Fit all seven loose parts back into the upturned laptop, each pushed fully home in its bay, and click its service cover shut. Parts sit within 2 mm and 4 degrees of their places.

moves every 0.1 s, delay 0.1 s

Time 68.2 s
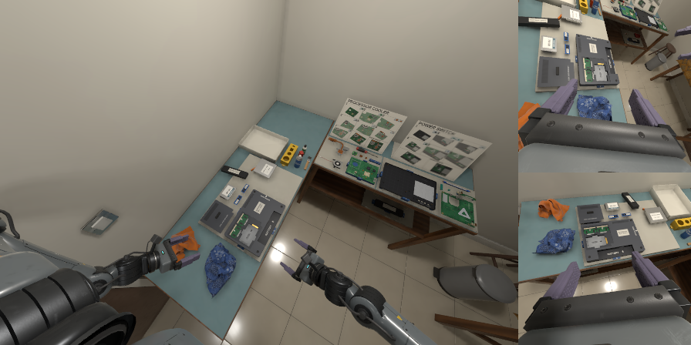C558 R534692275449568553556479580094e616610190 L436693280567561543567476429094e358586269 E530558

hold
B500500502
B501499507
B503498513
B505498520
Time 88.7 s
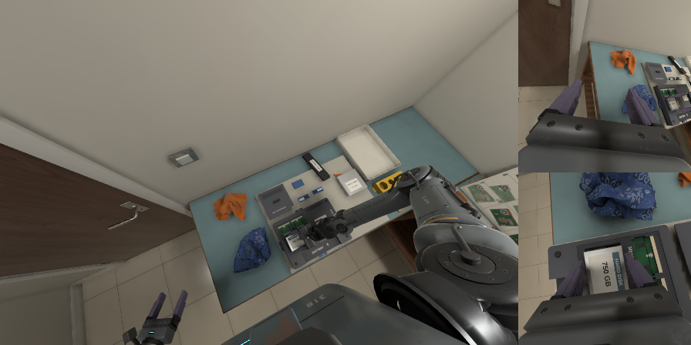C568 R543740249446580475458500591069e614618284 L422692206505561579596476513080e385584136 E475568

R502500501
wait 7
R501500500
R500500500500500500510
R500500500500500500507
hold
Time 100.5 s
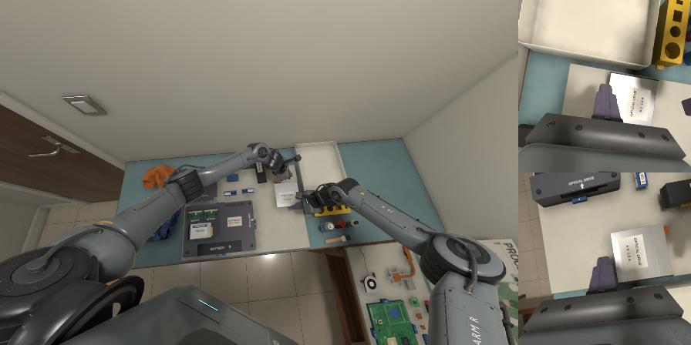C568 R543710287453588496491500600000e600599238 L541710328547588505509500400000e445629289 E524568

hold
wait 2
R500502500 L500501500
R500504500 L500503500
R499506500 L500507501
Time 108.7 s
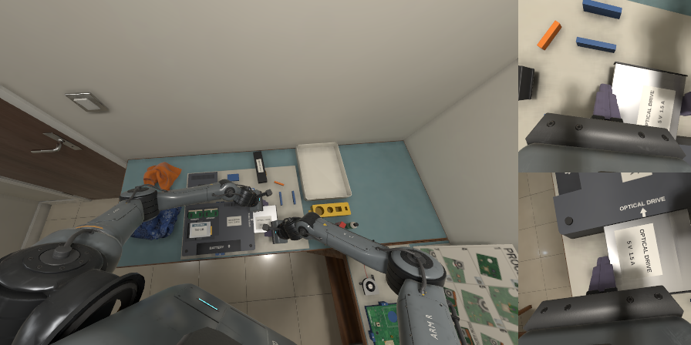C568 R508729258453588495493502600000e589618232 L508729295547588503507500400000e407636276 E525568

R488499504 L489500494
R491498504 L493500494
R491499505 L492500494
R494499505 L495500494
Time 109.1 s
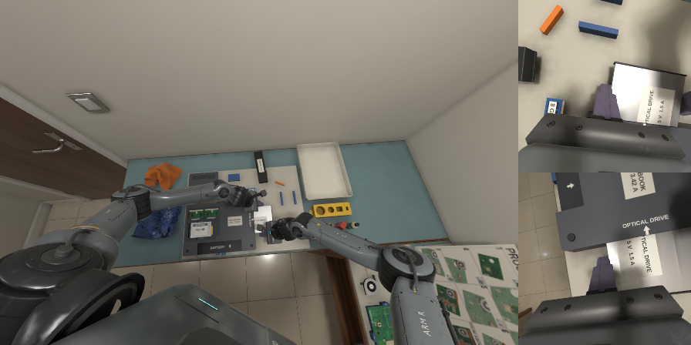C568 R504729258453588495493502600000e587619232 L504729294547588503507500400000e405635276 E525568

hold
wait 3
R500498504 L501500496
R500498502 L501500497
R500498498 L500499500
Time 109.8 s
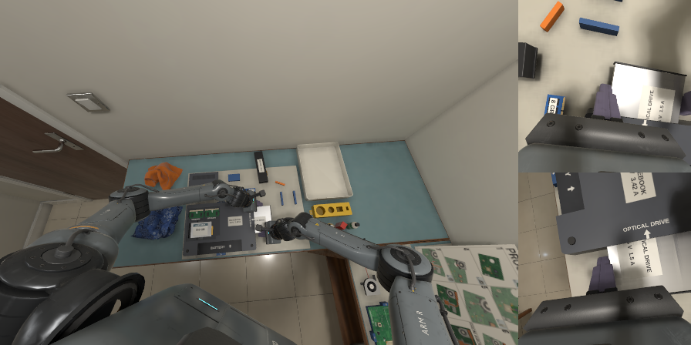C568 R504729258453588495493502600000e587620233 L503729294547588503507500400000e404635276 E525568

R501495495 L500498503
R501490494 L500494506
R501485496500500500540 L499490507
R502483500500500500540 L497484506e493496501
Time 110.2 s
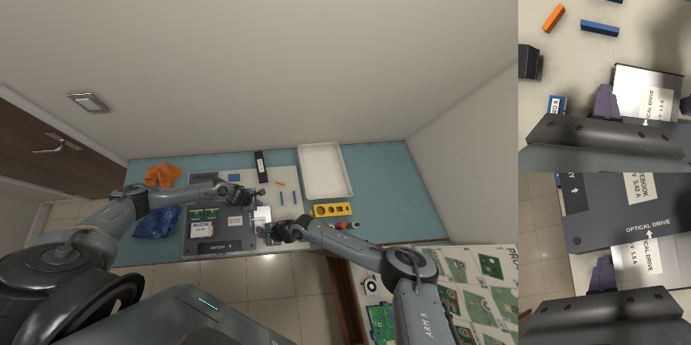C568 R504726256453588496494501600000e589619232 L503727295547588502506499400000e404634277 E525568

R505483505500500500540 L494479505500499500540
R511488512500500500540 L486476506500497500540
R517495518500500500540 L477473509500495501540
R520500522500499500540 L467472511500494501540
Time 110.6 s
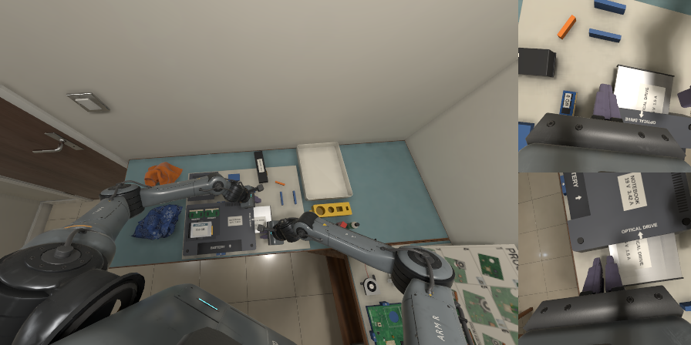C568 R507720259453588496494501600018e593614232 L500719298547588503508499400000e398631278 E525568

R521502523500499500528 L461473514500493500540
R521503524 L457476515500492500540
R522503524 L457477516500491500540
R520504522 L457480516500491500528
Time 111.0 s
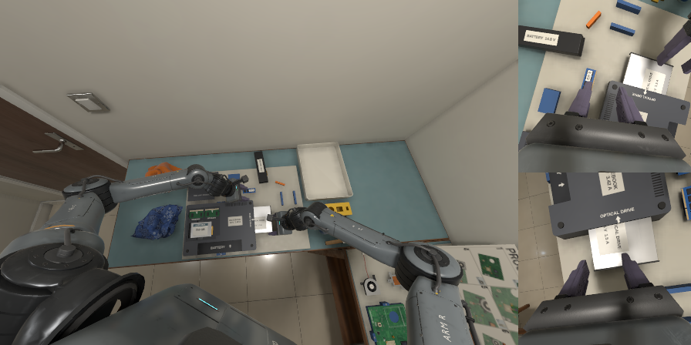C568 R517720270453588496493501600060e593611235 L481705305545589509521499402059e379616278 E525568

R518505520 L457483516500492500500
R512510514500499500500 L456486516500492500500
R506514507 L457489515500491500500
R498515502 L461492513500492500500
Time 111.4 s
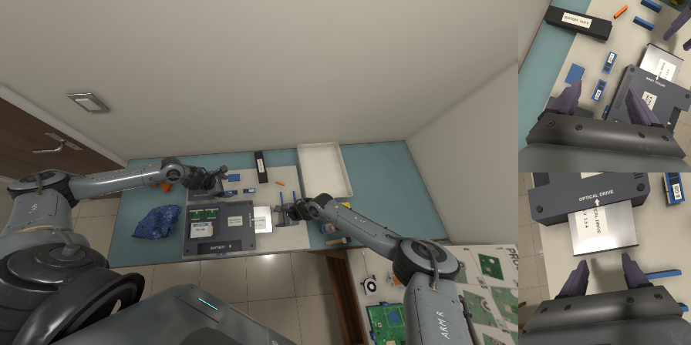C568 R524724278453588496492501600060e590612237 L462698312544589515534499406080e367600276 E525568

R493513500 L468494512500494500500
R485508499 L478496508500496500500
R480504498 L486498505501497500500
R477501498 L494499502
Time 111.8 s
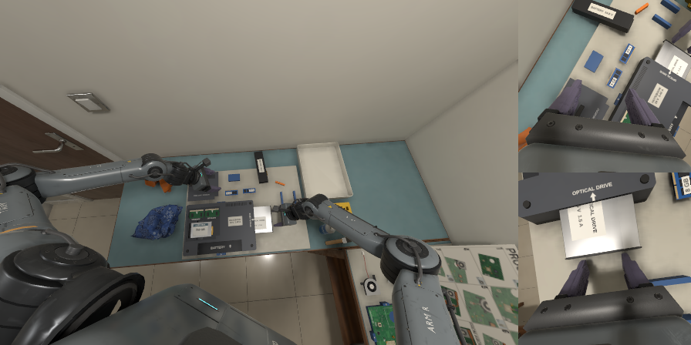C568 R519729278453588496492501600060e585615238 L449696317542589519542499409080e363592275 E525568

R475500498 L498500500500500500500
R475500499
R477500498
R478500498
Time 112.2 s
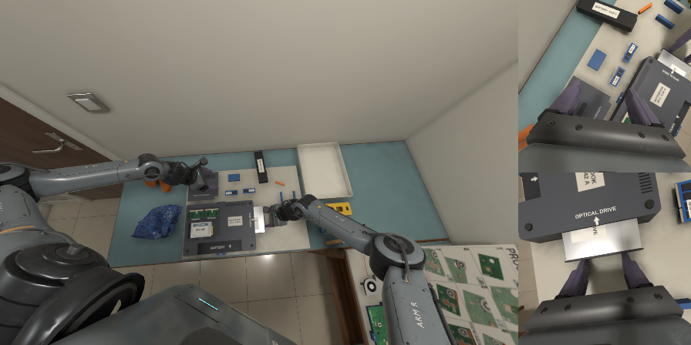C568 R509729277453588496492501600060e580617240 L448695317542588520542500409080e363591275 E525568

R480500498
R484500499
R489500499
R491500499
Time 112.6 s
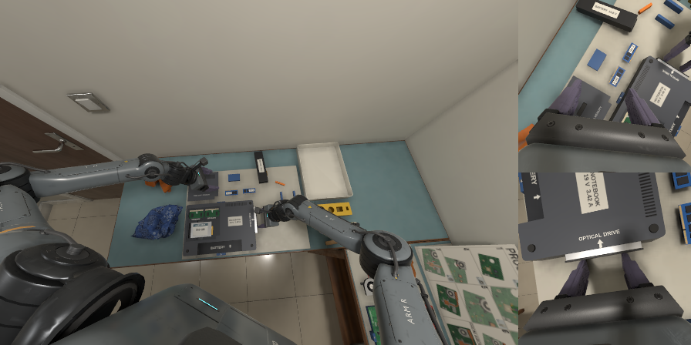C568 R501729276453588496492501600060e575618241 L448696317542588520542500409080e363592275 E525568

R492500499
R494500500
R493499500 L499500500
R493499499
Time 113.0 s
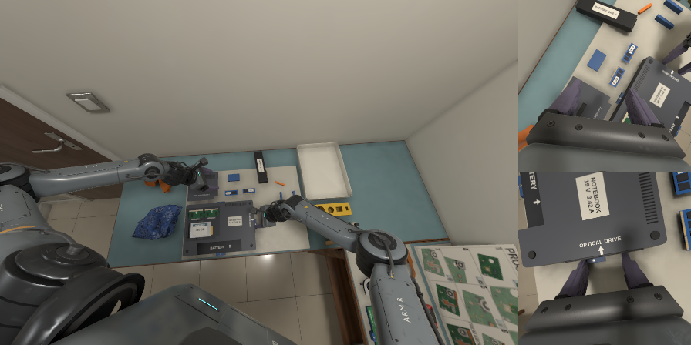C568 R499729276454589496492501600060e574619242 L449696317542588520542500409080e363592275 E525568

hold
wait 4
R493499499500500502500
L496500500
hold
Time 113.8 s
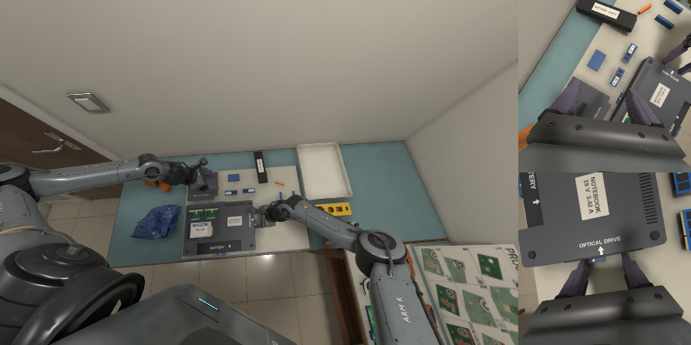C568 R499729276454589496493501600060e574619241 L449696317542588520542500409080e363592275 E525568

hold
hold
R495500499
R497499500
R501498500
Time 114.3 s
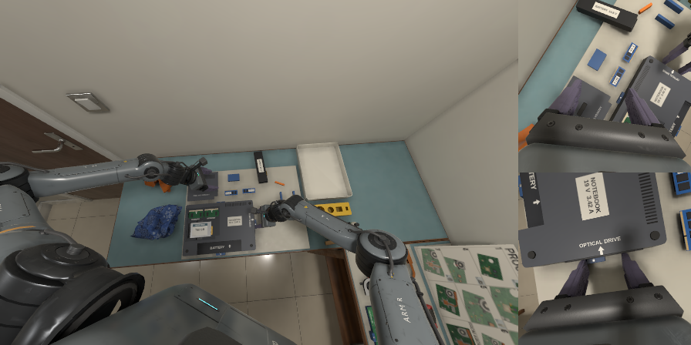C568 R499729276454589496493501600060e574619241 L448696317542588519542500409080e362591275 E525568

R505495500
R507489500
R507482501 L500500500
R504477501
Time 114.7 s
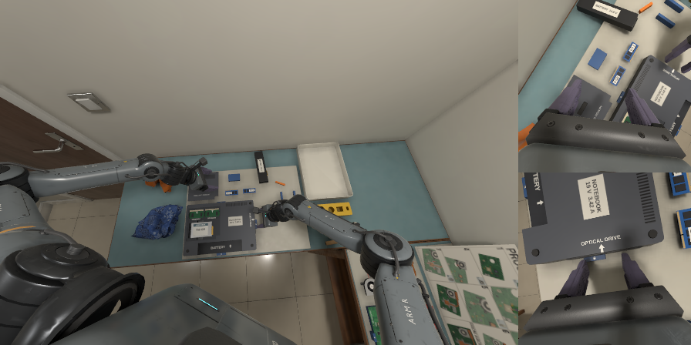C568 R501726276453588496493501600060e578617241 L448696317542588519542500409080e363591275 E525568

R501476501e514491499
R500481500
R500488499
R500494500
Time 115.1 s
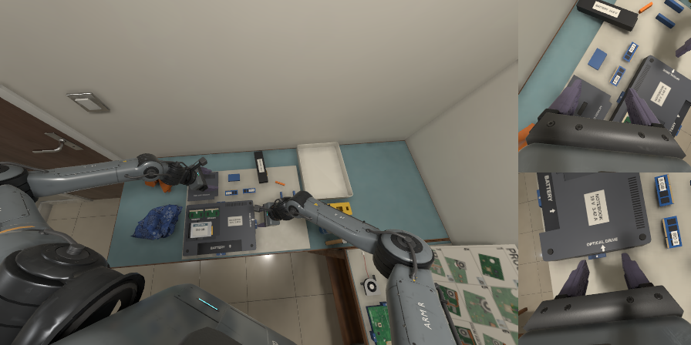C568 R499719278453588496491500600060e581616243 L445698318542588520543500410080e360594275 E525568

hold
hold
hold
R500498500 L500498500
R500491500e500491500 L500492500e500492499
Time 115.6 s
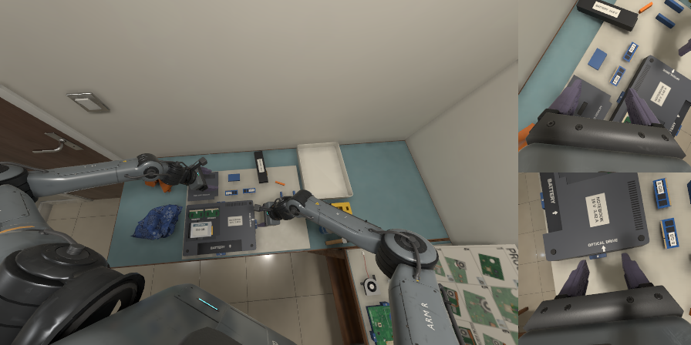C568 R499718278453588495491501600060e582615244 L445698318542588520543500410080e360594275 E525568

R500483500e500482500 L500483500e500484499
R500477501e501478500 L500477500e500478500
R500476500e502479500 L500476500e499477501
R500479500e501480500 L500478500e500479500
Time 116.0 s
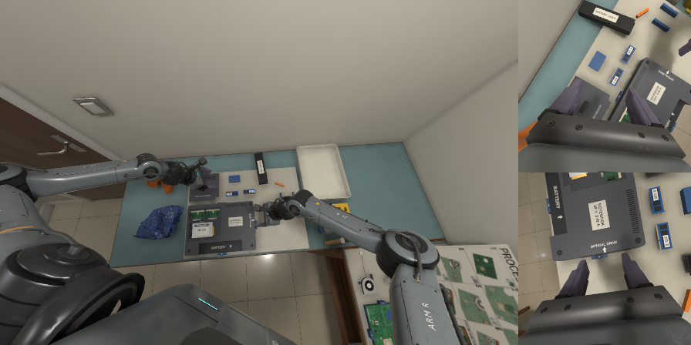C568 R502712282453588496492501600060e585609247 L447693322542588520543500410080e362587279 E525568

R500481500e500480500 L500480500e500481500
R499482500e499481500 L500482500e501482500
R500487500e497484499 L500488500e502486500
hold
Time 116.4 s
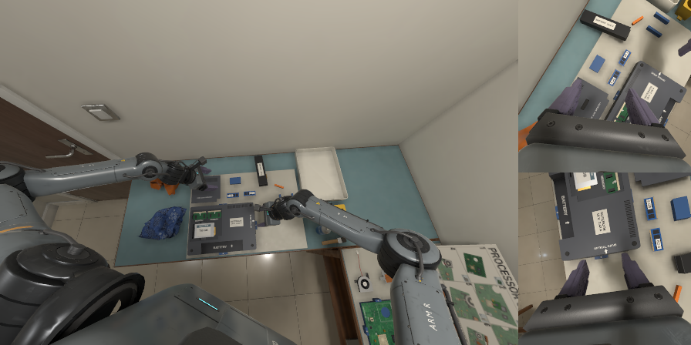C568 R499716277453588496493501600060e581614241 L445697317542588519541500409080e359593276 E525568

hold
L500500500
hold
hold
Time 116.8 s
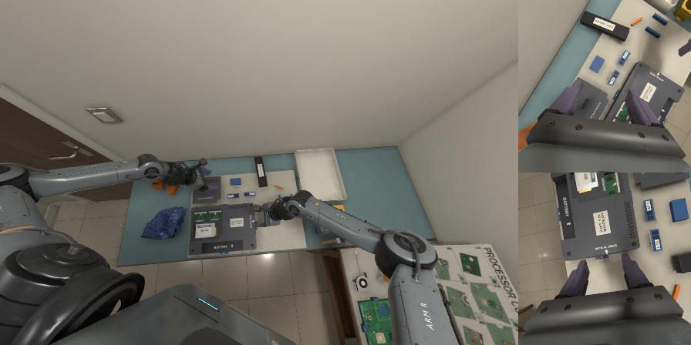C568 R502713278453588496493501600060e584609242 L448693318542589519542500409080e363589277 E525568

B501499500
B504494500
B509484500
B515473499
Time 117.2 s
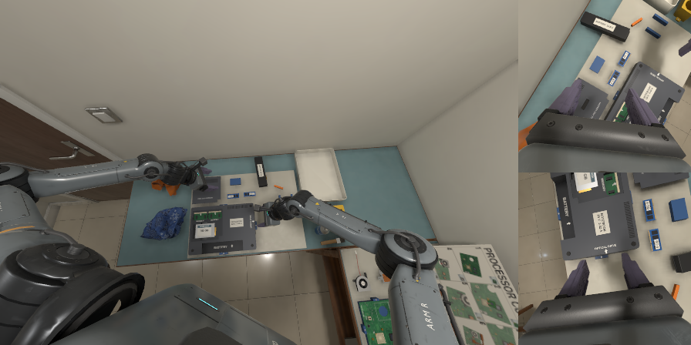C568 R502715277453588495492501600060e587612243 L448696317542589520543500410080e365591274 E525568

B520463499
B524456498
B527451498
B529447498
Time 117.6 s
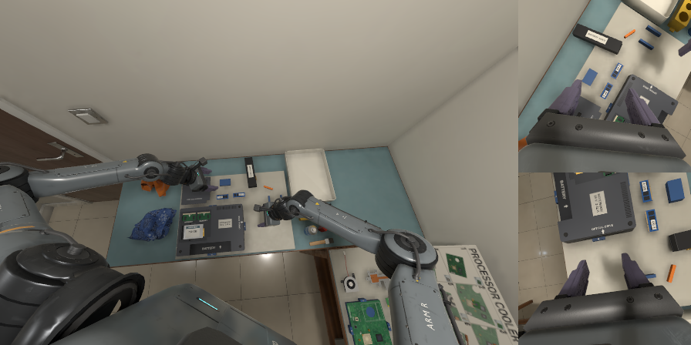C568 R502713279453588496493501600060e584610244 L448694320542588519542500409080e363589278 E525568

B531445499
B531445499
B530446498
B527450498
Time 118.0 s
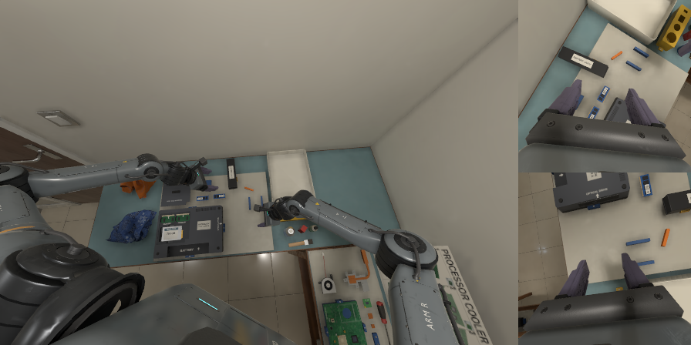C568 R504717281453588496493501600060e590614245 L450697321542588519542500409080e368593279 E525568

B524456499
B520464499
B515473499
B510482499
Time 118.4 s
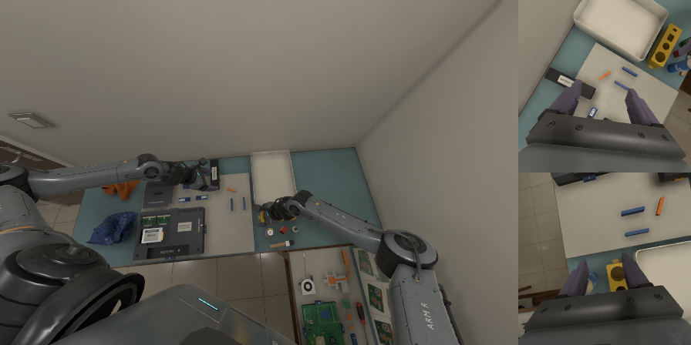C568 R497714278453588496493501600060e578611243 L443694319543588519542500409080e357590277 E525568

B504492500
hold
hold
hold
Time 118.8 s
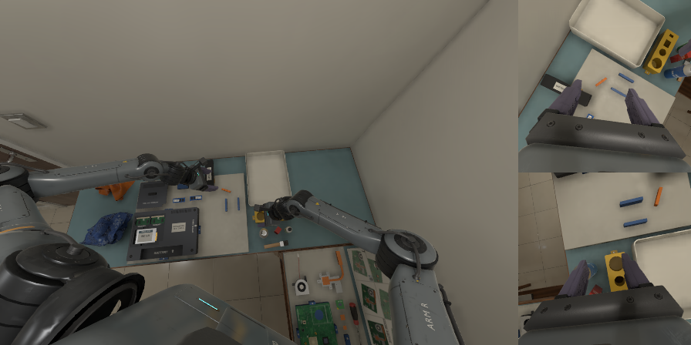C568 R499717277453588496492501600060e581614242 L444698317542589520542500409080e359593275 E525568

hold
hold
hold
R504499499499503499520 L498504504499496501490
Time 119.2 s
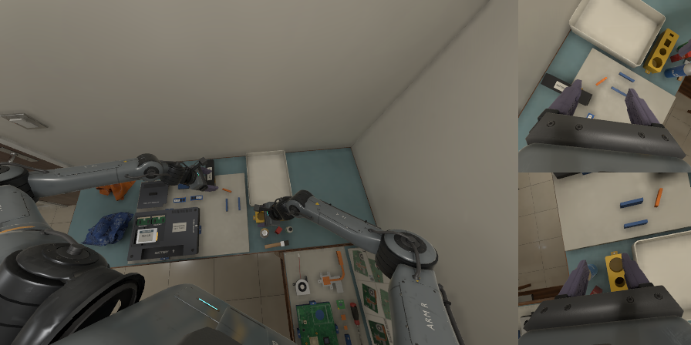C568 R505713280453588496492501600060e587610245 L450693320542588520543500410080e366589277 E525568

R510498497497507497500 L494508508497490502500
R519497494495513495500 L490515515495481503500
R526496492494519493500 L486522522494473504500
R533496490492524491500 L483530527494467504500
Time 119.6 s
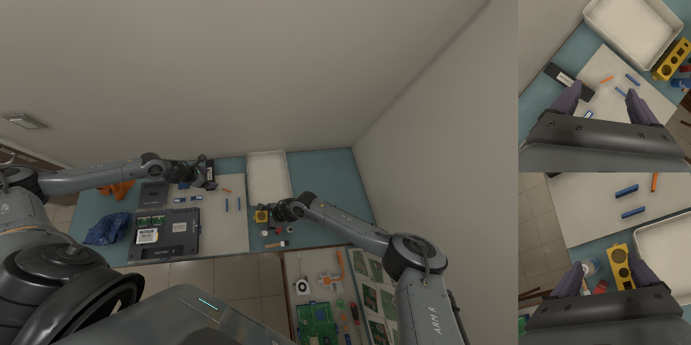C568 R511712278457590498507506600080e591609243 L447699325534591523561497421075e367593278 E525568

R536496489492527490500 L480534530495463505500
R537496489493528490500 L478538531496461504500
R537495488493529490500 L478541530498460504500
R537496488495529491500 L480542529500462503500
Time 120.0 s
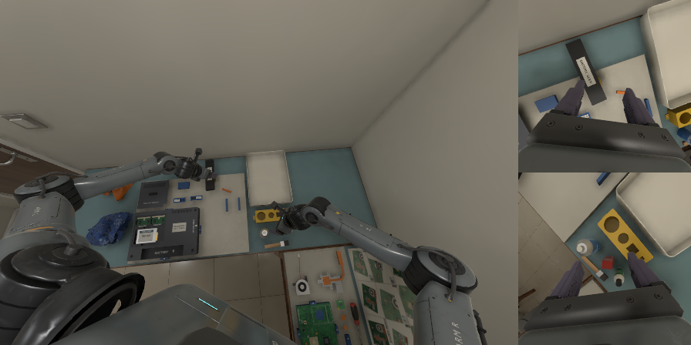C568 R527710273471596502548513587080e600608236 L438715339514594530594497467070e375607278 E525568

R537496488496529491500 L482541526502467503500
R538497488497529491500 L486535519502475502500
R537497489498529491500 L491527512502483502500
R537498489499530492500 L495518507501491501500
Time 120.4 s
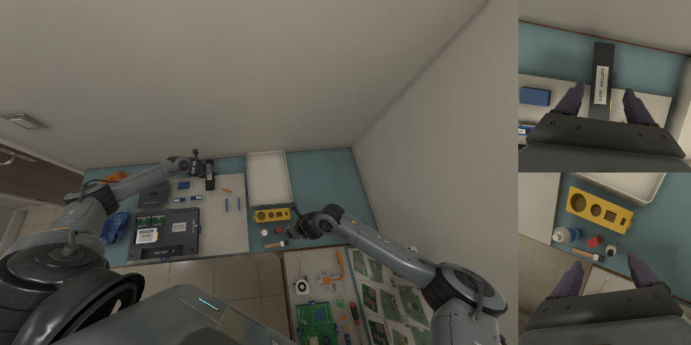C568 R544708268487599506583508556080e608607227 L431731349496594533599500512070e388621278 E525568

R537499488500530493500 L499509502
R537500488501530493500 L499503501501500500500
R537500489503530492500
R538501489504530493500
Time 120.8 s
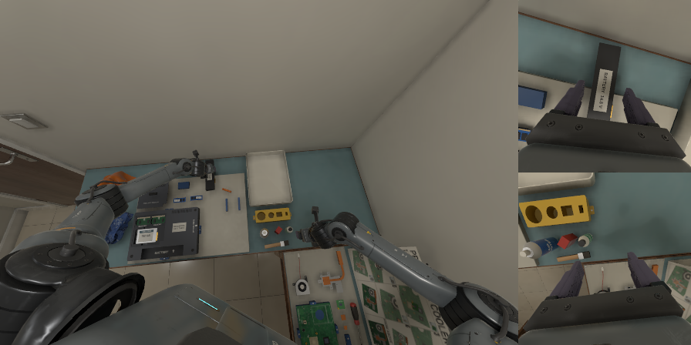C568 R563708262504599511600495506080e616606216 L430735350494594534599500517070e392625278 E525568

R538501489505530493500
R538501488506529493500
R536502488507529494500
R537503488508529495500
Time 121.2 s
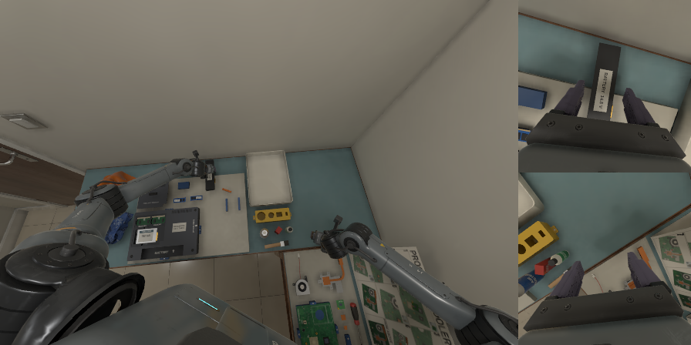C568 R579708257519597514591488461080e620606205 L430735350494594534599500517070e392625278 E525568

R538503489510529495500
R538503488511529494500e507495478
R537503488511528495500
R533503490511525496500
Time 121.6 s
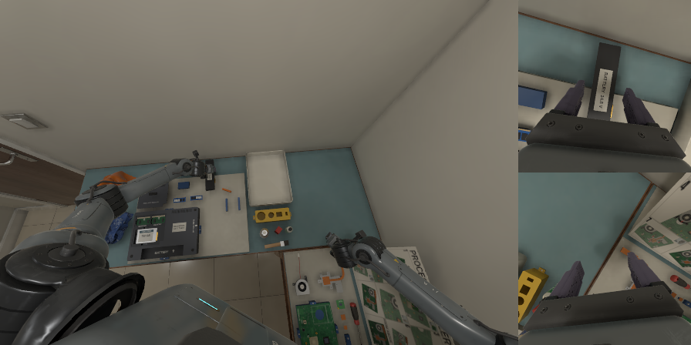C568 R590714248534593517564491423080e617608191 L425739347494594534599500516070e387629276 E525568

R529503491510521496500
R520502494508515497500
R513501496505509498500
R506501498502504499500
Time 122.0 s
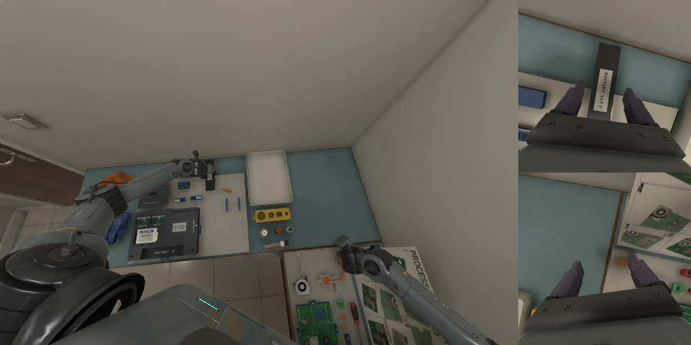C568 R599715245542589519543498410080e618607186 L425739347494594534599500516070e387629276 E525568

hold
hold
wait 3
L501500500
R499500500 L502500500
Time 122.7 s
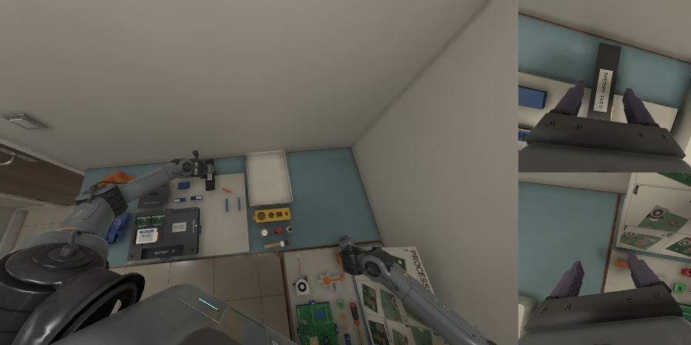C568 R600715245543588519542499409080e618607185 L425739347494594534599500516070e387629276 E525568

hold
hold
hold
L500503500500500501500
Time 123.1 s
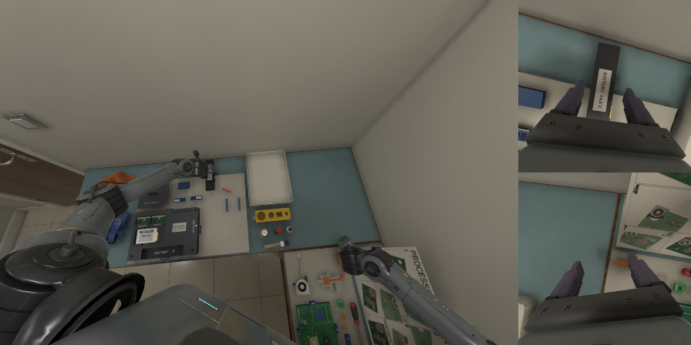C568 R600715245543588519542499409080e618607185 L425739347494594534599500516070e387629276 E525568

L500506500
L501509499499500501500
L500511499
L500512500
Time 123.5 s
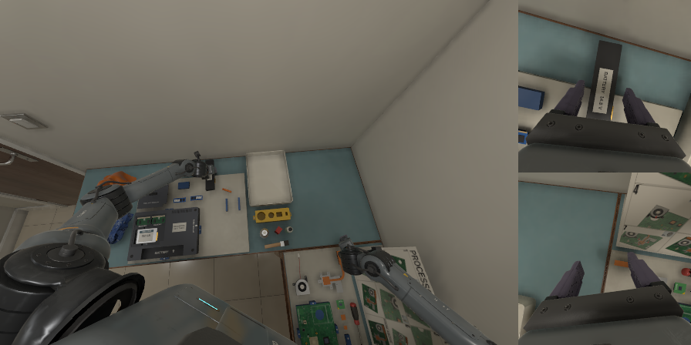C568 R600715245543588519542499409080e618607185 L425742347493594533599502516070e389630276 E525568

L499511500500500501500
L500511500
L501510500
L500508500
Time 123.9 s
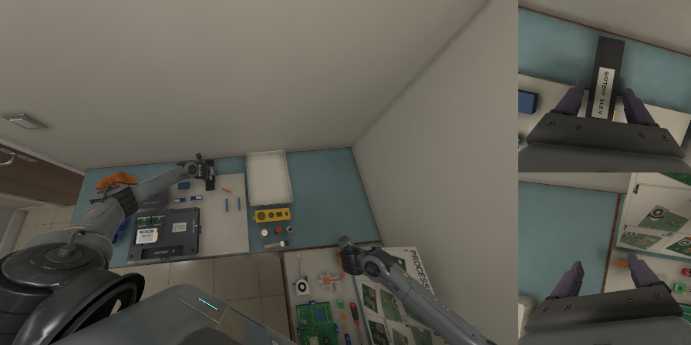C568 R600715245543588519542499409080e618607185 L425748347492594533599503516070e394633277 E525568

L500505500
hold
hold
L500500500500500500470
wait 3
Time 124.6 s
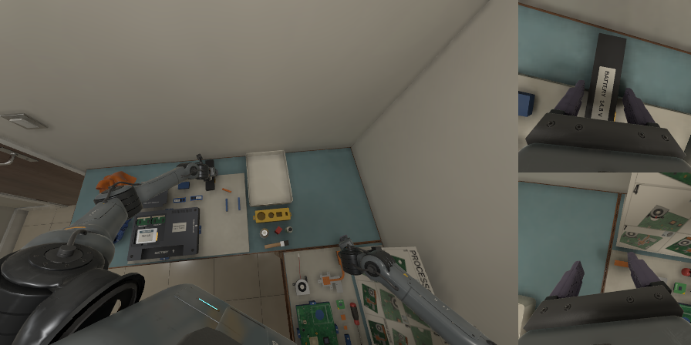C568 R600715245543588519542499409080e618607185 L425749347492594533599503516070e395634277 E525568

hold
hold
hold
hold
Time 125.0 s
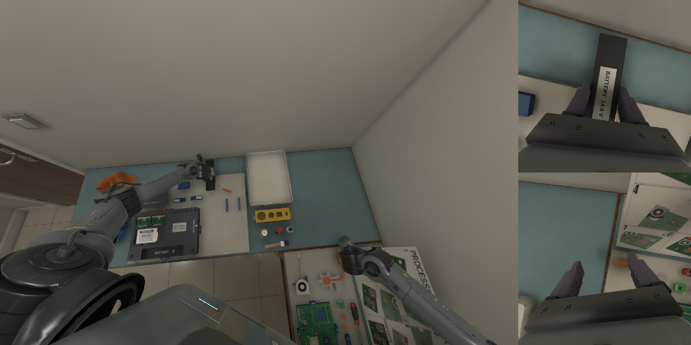C568 R600715245543588519542499409080e618607185 L425749347492594533599503516049e395634277 E525568

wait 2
L501498500
L501496500
L499490501
L499483501
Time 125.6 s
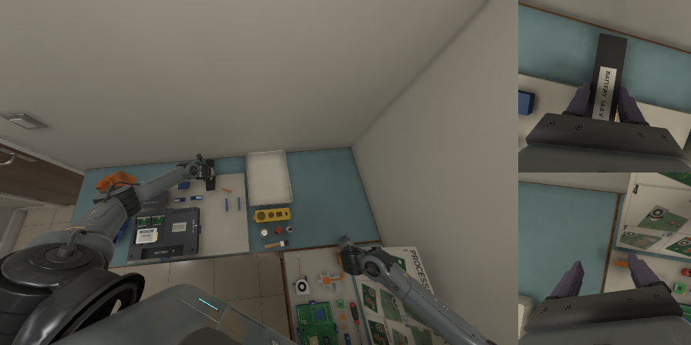C568 R600715245543588519542499409080e618607185 L426748346492594533599503516049e394633277 E525568

L499475501
L499469499
L497468494500498500500
L495472488500495500500
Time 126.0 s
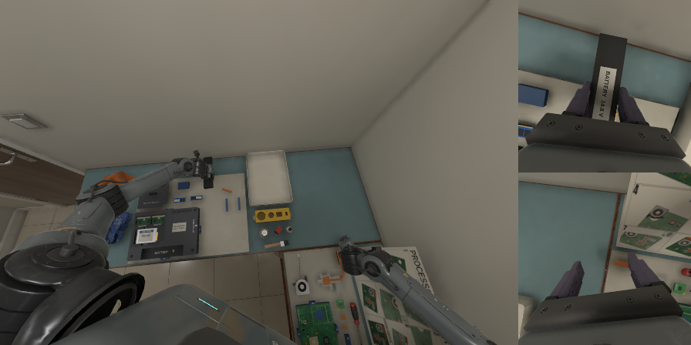C568 R600715245543588519542499409080e618607185 L425737346492594533599503516049e387629276 E525568

L491480476501491500500
L486488466502488500500e477493480
L483495457502485500500
L481498452502483500500
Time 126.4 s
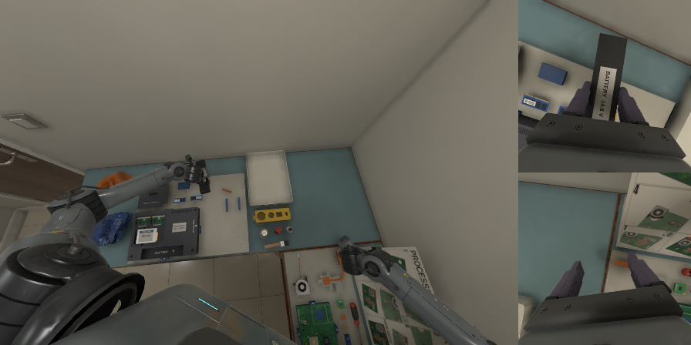C568 R600715245543588519542499409080e618607185 L419729331486593533594502535049e374623268 E525568

L480499451502482501500
L480500451501482501500
L481501451501483501500
L480501450502483501500
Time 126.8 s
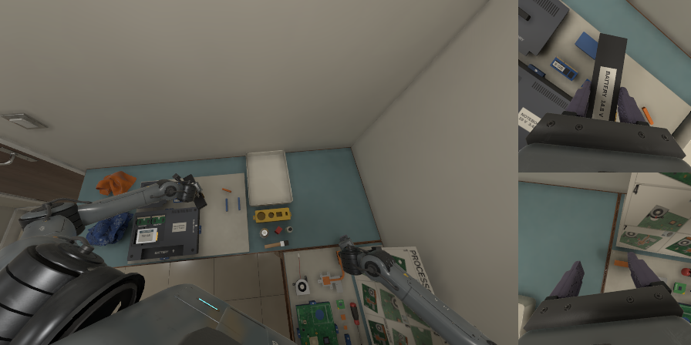C568 R600715245543588519542499409080e618607185 L410729309476592530581502559049e366619259 E525568

L480501449502482502500
L480501449501482502500
L481501450501482501500
L480501450502483502500
